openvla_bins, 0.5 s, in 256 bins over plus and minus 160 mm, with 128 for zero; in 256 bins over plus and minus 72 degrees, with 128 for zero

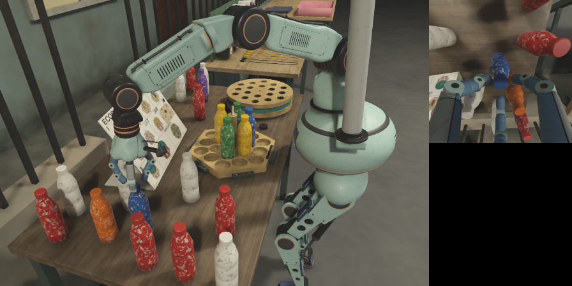R -215 103 846, -3 86 51, -75 32 -57, 44, tips 0 -29 146, 26 15 147, -26 15 146. Base. Camera 724, -4 -84 -54

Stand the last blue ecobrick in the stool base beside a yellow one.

128 142 136 128 128 128 44 128 135 126 120 123 126 138 122 126 128 128 128
